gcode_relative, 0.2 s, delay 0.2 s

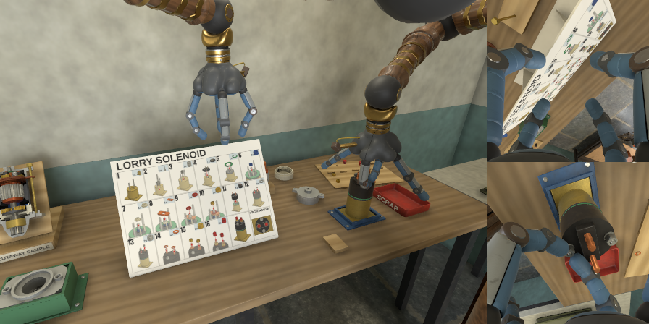R 378 -28 139, 7 -12 -99, 49 -86 14, 10, tips 0 -12 164, 146 0 157, 0 17 163, -142 0 161. L 504 384 319, 0 0 -100, -17 -99 0, 83, tips 0 51 179, 52 0 179, 0 -51 178, -52 0 179. Base. Camera -191 553 569, 86 -28 -43, -32 -95 -3

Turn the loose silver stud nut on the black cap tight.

T1 G91 G1 X-0.4 Y0.7 Z-0.3 A5.1 B1.5 C-20.0 S0.0
T1 M100 (thumb) 0.0 2.4 -2.2
T1 M100 (index) -3.9 0.0 3.4
T1 M100 (middle) 0.1 -4.2 -3.0
T1 M100 (ring) 7.4 0.0 5.8
T2 G91 G1 X0.0 Y0.0 Z0.0 A0.0 B0.0 C0.0 S83.3
